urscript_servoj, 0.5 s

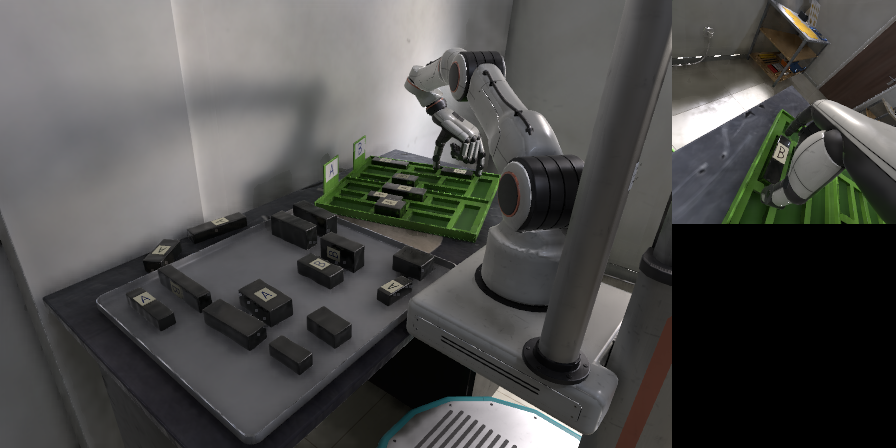R joints 39 63 44 -68 115 87, 517 -525 42, 0 1 -100, -94 -33 0, 75, tips 22 1 177, 21 132 178, 9 62 104, -14 57 91, -31 56 82. Torso joints 427. Camera -193 732 573, 62 -63 -46, -71 -70 0
servoj([0.6772, 1.1050, 0.7714, -1.1948, 2.0045, 1.5261])
rq_move(115)
set_thumb([0.022, 0.001, 0.177])
set_index([0.021, 0.132, 0.178])
set_middle([0.009, 0.062, 0.104])
set_ring([-0.014, 0.057, 0.091])
set_little([-0.031, 0.056, 0.082])
set_torso([0.427])

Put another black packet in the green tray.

servoj([0.6491, 0.9257, 1.0240, -1.1444, 2.0316, 1.5733])
rq_move(114)
set_index([0.021, 0.133, 0.178])
set_middle([0.009, 0.062, 0.105])
set_ring([-0.015, 0.058, 0.093])
set_little([-0.030, 0.055, 0.084])
